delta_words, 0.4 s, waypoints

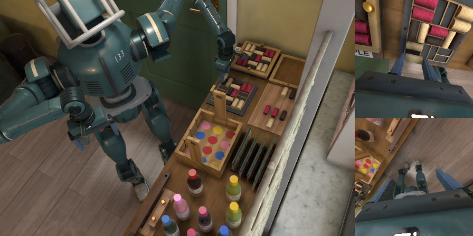R -375 869 526, 0 100 0, -91 0 -42, 110. L 68 1155 999, -5 100 -4, -49 -6 -87, 44. Base. Camera 1221, -11 82 55, 99 13 0

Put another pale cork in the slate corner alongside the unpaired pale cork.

R right 0 L down 4 away 1 tipaway 0 close 6 B500500500
